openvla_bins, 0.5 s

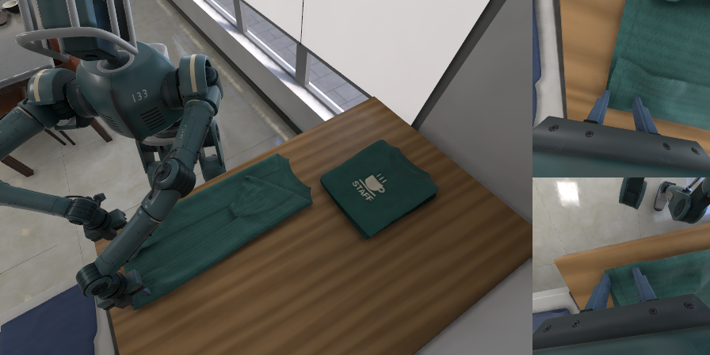R -501 200 885, 6 51 86, 85 -48 22, 40. L -389 365 774, 11 59 80, 85 -47 23, 40. Base. Camera 849, -6 -51 -86

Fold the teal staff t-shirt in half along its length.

129 128 128 128 128 128 93 128 131 132 128 128 128 92 128 128 128
